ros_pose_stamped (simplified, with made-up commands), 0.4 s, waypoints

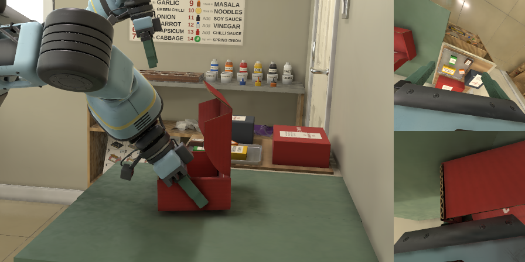R 572 -126 834, 65 1 -76, -1 100 1, 9. L 460 355 1066, 26 0 -97, 1 100 0, 110. Base. Camera 498 -1170 1192, 6 98 -20, 100 -5 4
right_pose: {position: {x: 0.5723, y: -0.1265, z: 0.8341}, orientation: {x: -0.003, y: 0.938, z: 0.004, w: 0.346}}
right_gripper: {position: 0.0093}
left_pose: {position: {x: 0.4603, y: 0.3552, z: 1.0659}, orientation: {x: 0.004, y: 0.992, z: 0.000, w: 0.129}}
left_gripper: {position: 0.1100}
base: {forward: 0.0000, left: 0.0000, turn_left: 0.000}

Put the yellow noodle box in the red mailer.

right_pose: {position: {x: 0.5723, y: -0.1265, z: 0.8342}, orientation: {x: -0.003, y: 0.938, z: 0.005, w: 0.346}}
right_gripper: {position: 0.0072}
left_pose: {position: {x: 0.4605, y: 0.3551, z: 1.0658}, orientation: {x: 0.004, y: 0.992, z: 0.000, w: 0.129}}
base: {forward: -0.0015, left: 0.0642, turn_left: -0.073}
